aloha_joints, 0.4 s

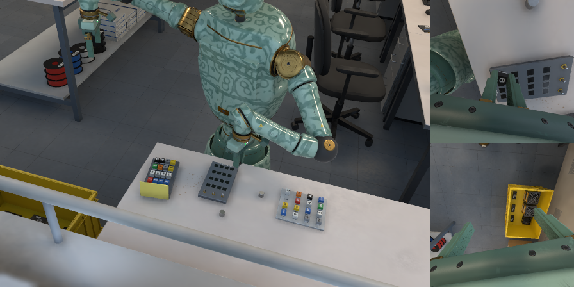R joints 145 75 -113 102 -126 134 -153, 442 -438 1054, 0 0 -100, 76 65 0, 110. L joints 44 52 -47 137 115 -138 31, 351 227 811, -1 0 -100, 100 1 -1, 17. Torso joints 236. Base. Camera 1284 802 1817, -61 -45 -65, -64 77 7
[0.770, 0.907, -0.819, 2.397, 2.001, -2.404, 0.541, 0.15, 2.528, 1.310, -1.967, 1.780, -2.194, 2.341, -2.674, 1.00, 0.236, 0.000, 0.000, 0.000]

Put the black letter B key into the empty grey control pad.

[0.958, 0.714, -1.066, 2.319, 1.974, -2.413, 1.090, 0.00, 2.527, 1.311, -1.966, 1.781, -2.192, 2.340, -2.673, 1.00, 0.237, 0.000, 0.000, 0.000]
